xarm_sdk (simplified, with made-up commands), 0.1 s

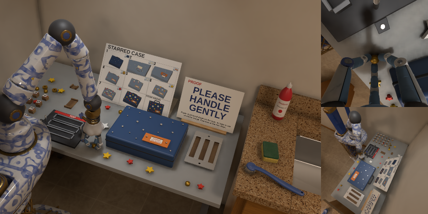R 287 -226 16, 0 1 -100, 50 -87 -1, 19, tips 0 -17 147, 16 9 147, -15 9 148. Base. Camera -786 -723 1215, 76 15 -63, 26 -96 9
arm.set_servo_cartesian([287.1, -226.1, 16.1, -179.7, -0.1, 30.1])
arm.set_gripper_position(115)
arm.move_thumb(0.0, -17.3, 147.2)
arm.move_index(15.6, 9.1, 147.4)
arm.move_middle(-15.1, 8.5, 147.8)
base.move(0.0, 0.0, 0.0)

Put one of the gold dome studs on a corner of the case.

arm.set_servo_cartesian([287.3, -225.8, 15.5, -179.6, -0.1, 30.1])
arm.set_gripper_position(21)
arm.move_thumb(0.0, -14.8, 145.7)
arm.move_index(12.1, 7.2, 144.9)
arm.move_middle(-10.6, 6.0, 145.3)
base.move(0.2, 0.0, 0.0)
